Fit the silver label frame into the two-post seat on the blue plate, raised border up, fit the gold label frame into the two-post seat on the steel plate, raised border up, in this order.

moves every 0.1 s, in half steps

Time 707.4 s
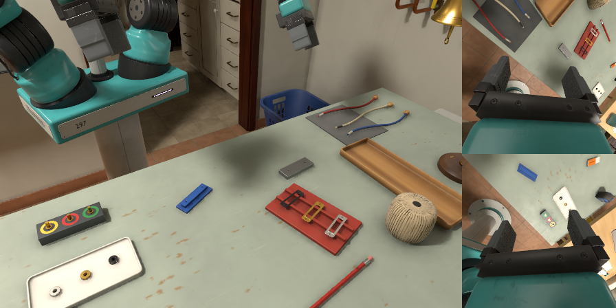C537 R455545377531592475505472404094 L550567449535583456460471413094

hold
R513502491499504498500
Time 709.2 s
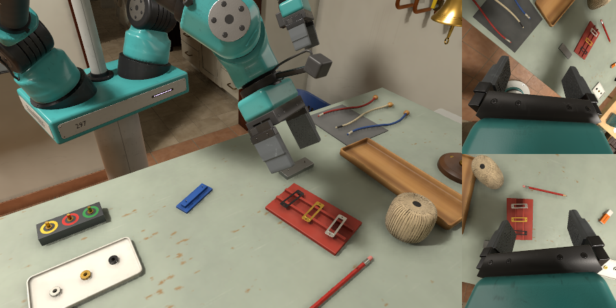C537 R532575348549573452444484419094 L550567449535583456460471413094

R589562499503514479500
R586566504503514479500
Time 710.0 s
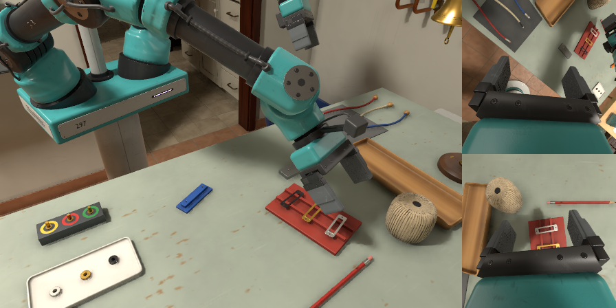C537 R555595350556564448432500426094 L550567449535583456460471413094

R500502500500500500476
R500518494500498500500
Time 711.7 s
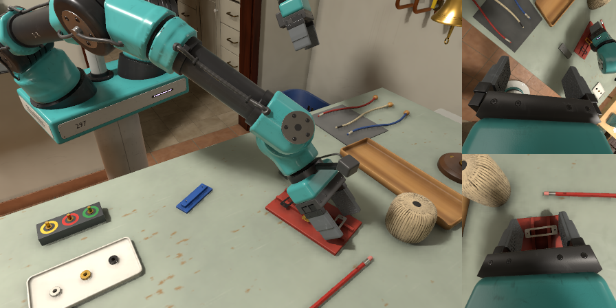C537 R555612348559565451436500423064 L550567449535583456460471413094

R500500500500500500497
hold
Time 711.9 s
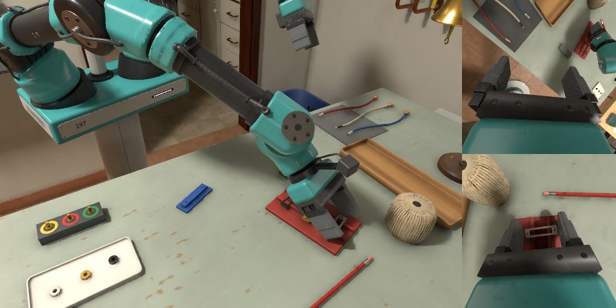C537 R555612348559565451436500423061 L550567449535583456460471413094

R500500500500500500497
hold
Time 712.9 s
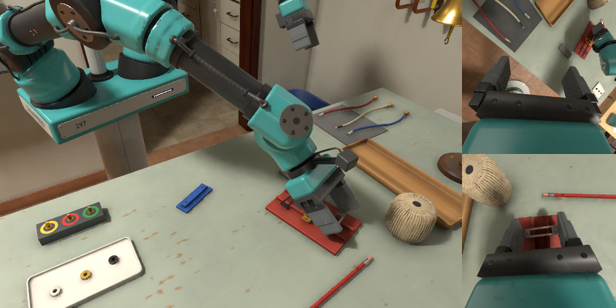C537 R553608348559565451436500423060 L550567449535583456460471413094

R453462510498504507497
R428470515498504510500
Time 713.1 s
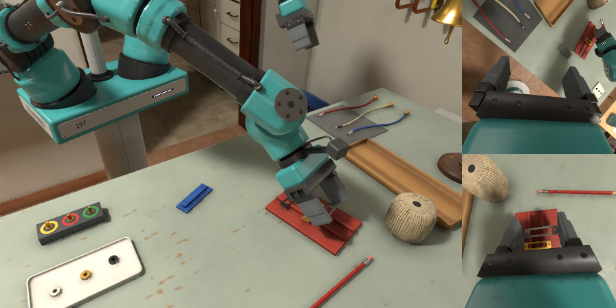C537 R547604349556566450435497424060 L550567449535583456460471413094

R410480518498504510500
R400488519497504508500
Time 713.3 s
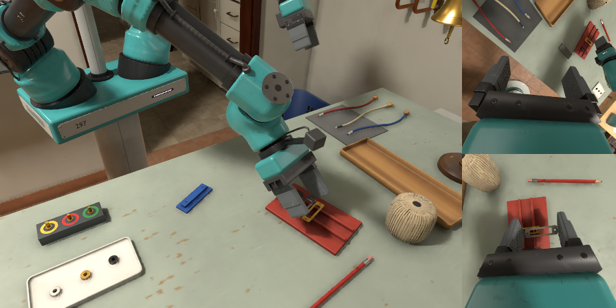C537 R537602352553567448434495425060 L550567449535583456460471413094

R398494517497504508500
R400498519495504507500
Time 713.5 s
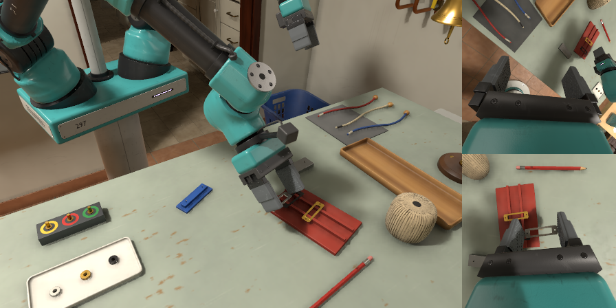C537 R526602353551568447433492426060 L550567449535583456460471413094

R398498520495502507500
R401498520495500504500
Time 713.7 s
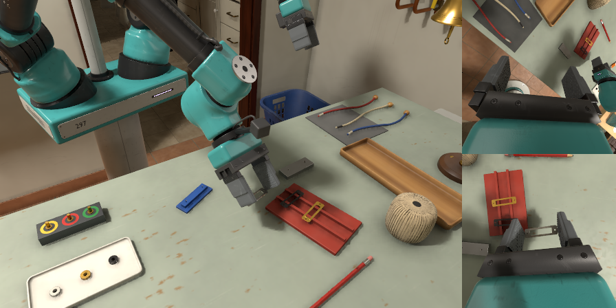C537 R517601355550568446433490426060 L550567449535583456460471413094

R402498522496498501500
R402498530497496497500
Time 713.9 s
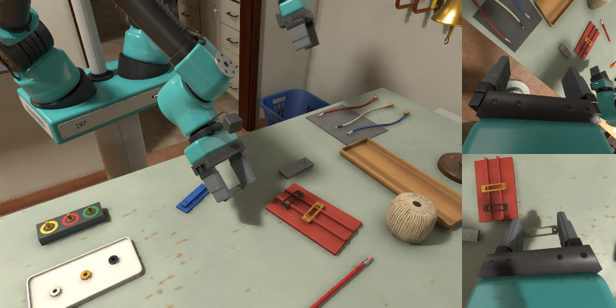C537 R504601359551566445434489425060 L550567449535583456460471413094

R404498533499494496500
R408502541502490493500
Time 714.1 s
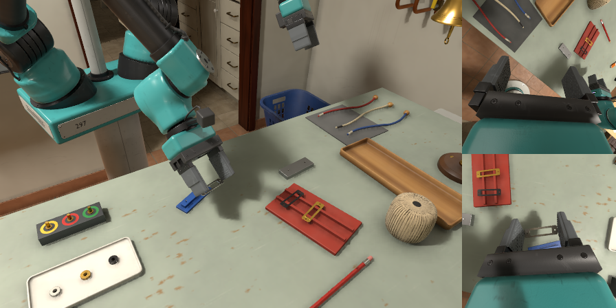C537 R494601363554565447436490423060 L550567449535583456460471413094

R415510545505488490500
R430518545508488491500
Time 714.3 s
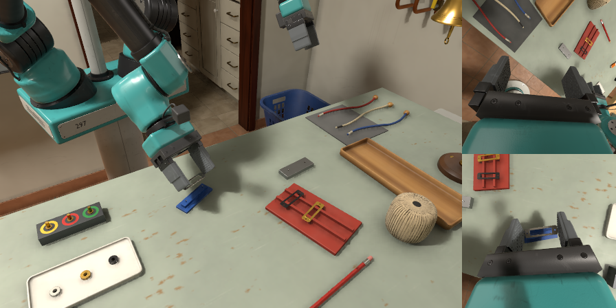C537 R485602368559564451440495420060 L550567449535583456460471413094

R448526541509488492500
R471530528506492495500
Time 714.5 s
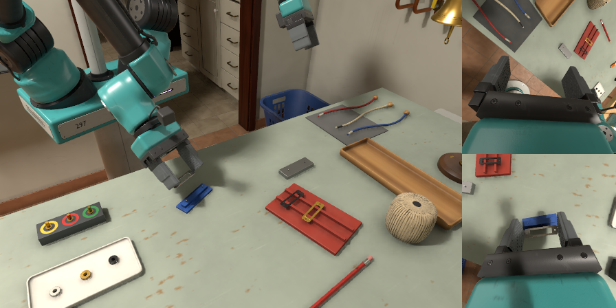C537 R480605372563564456443499418060 L550567449535583456460471413094

R488530513
R497518503
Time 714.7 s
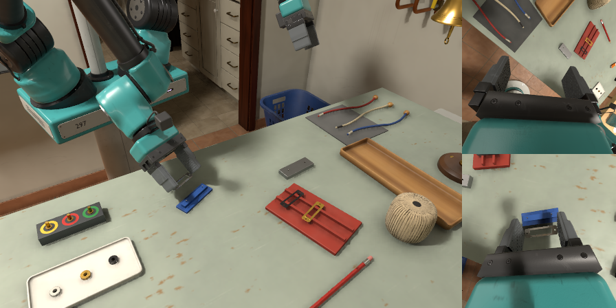C537 R480608373563564457444500417060 L550567449535583456460471413094

hold
R500500500
hold
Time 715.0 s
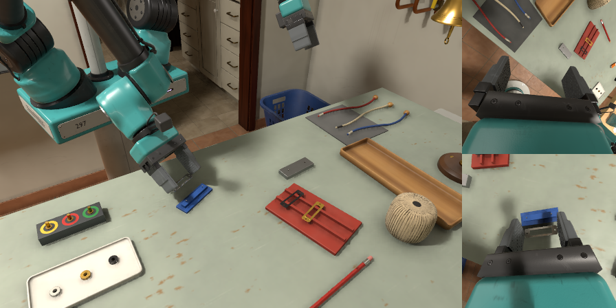C537 R480608373563564457444500417060 L550567449535583456460471413094

R504502499
R524506487
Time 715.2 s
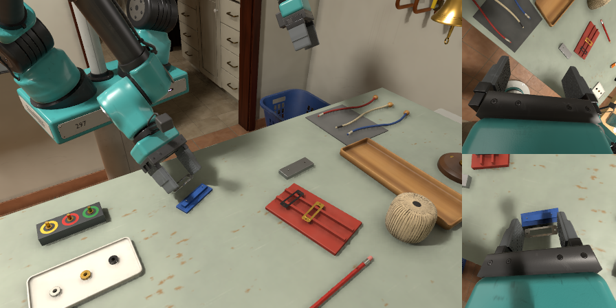C537 R481609372563564457444500417060 L550567449535583456460471413094

R540512476
R534512478
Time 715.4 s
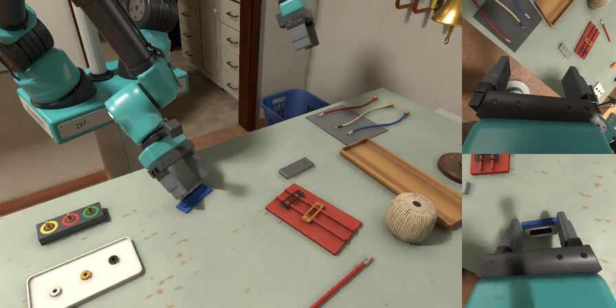C537 R485610369563564457444500417060 L550567449535583456460471413094

R519508488
R507504496
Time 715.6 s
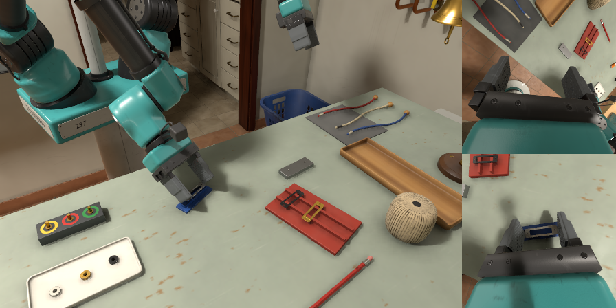C537 R487611369563564456444500417060 L550567449535583456460471413094

hold
R500500500
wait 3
R500502500
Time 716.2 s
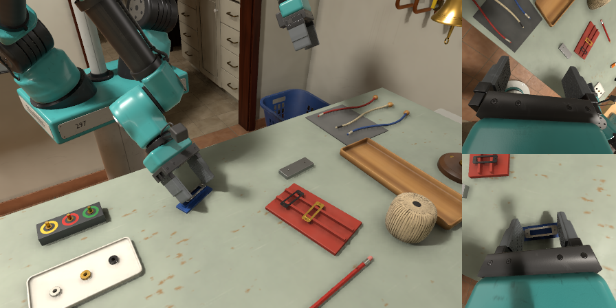C537 R487611369563564456444500417060 L550567449535583456460471413094

R500504500
R500504500
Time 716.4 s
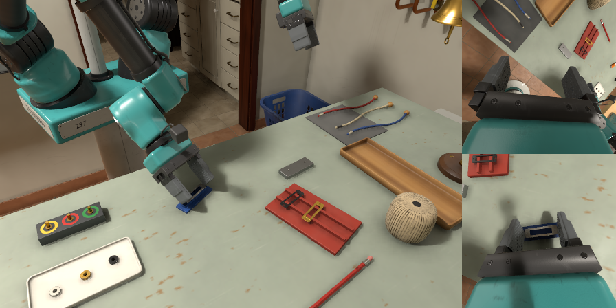C537 R487611368563564457444500417060 L550567449535583456460471413094

R500504500
hold
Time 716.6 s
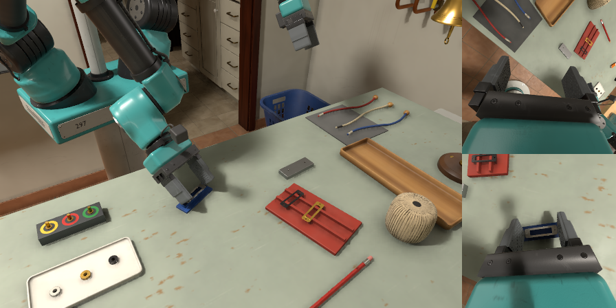C537 R487612369563564457444500417060 L550567449535583456460471413094

hold
hold
R500500500500500500507
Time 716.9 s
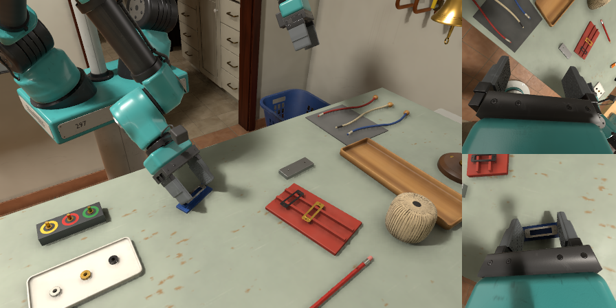C537 R487612369563564457444500417060 L550567449535583456460471413094

hold
hold
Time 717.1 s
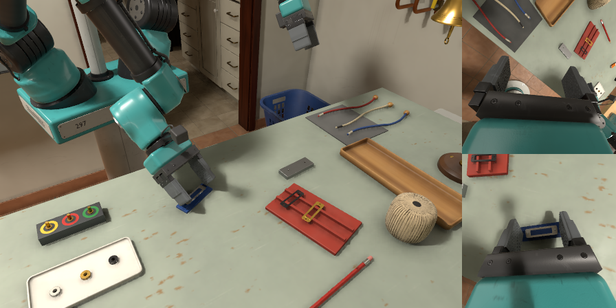C537 R487612368563564457444500417066 L550567449535583456460471413094

hold
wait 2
R504486499
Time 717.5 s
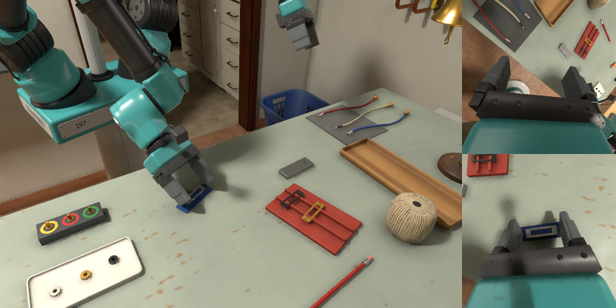C537 R487612369563564457444500417067 L550567449535583456460471413094

R512470495500502500517
R532462485498504501500
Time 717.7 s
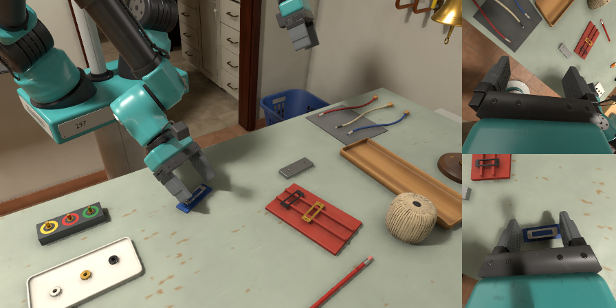C537 R488609368563564456443500418067 L550567449535583456460471413094

R554460474494506502500
R577468470494508502500
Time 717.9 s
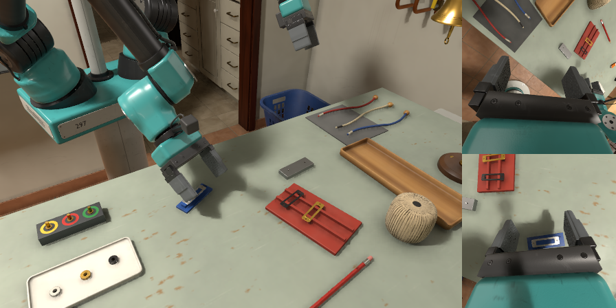C537 R492605366562564454442498419081 L550567449535583456460471413094

R591478471496510501500
R599484474497508500500
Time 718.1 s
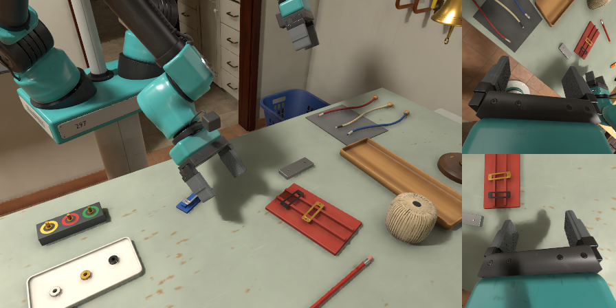C537 R504602362559563450438496422084 L550567449535583456460471413094

R599488480499506498500
R599492485500506497500
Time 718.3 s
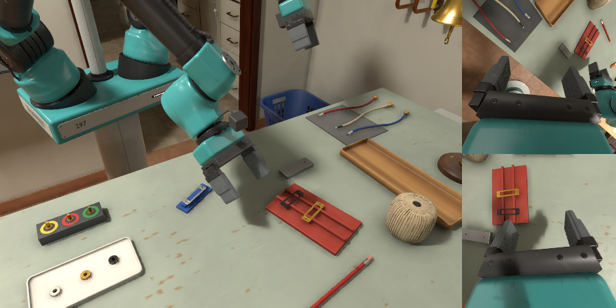C537 R512601360558563448437495423084 L550567449535583456460471413094

R600494490502504496500
R604496494500502494500
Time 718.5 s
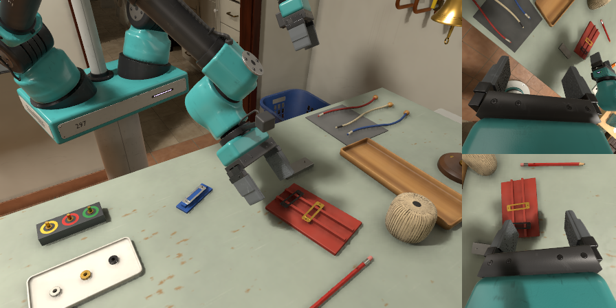C537 R523600358558562447435496424084 L550567449535583456460471413094

R601500497502500493500
R581508498
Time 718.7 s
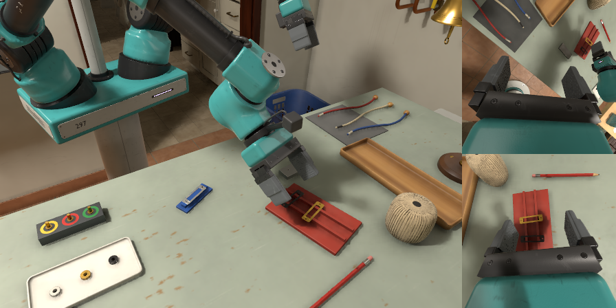C537 R537600358559561447434498425084 L550567449535583456460471413094

R554514498502500496500
R527510500
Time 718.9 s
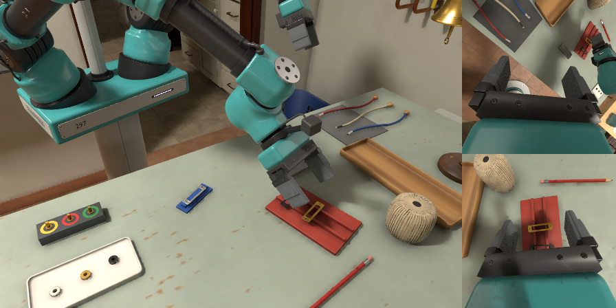C537 R544601358560561447434500425084 L550567449535583456460471413094

hold
hold
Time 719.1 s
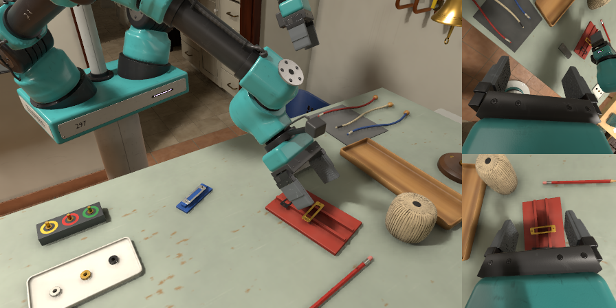C537 R545601358560560448434500425084 L550567449535583456460471413094

hold
hold
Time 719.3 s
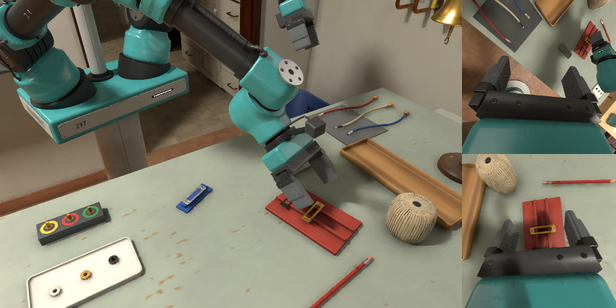C537 R544601358560560448434500425084 L550567449535583456460471413094

R503520495500500500497
R508540491
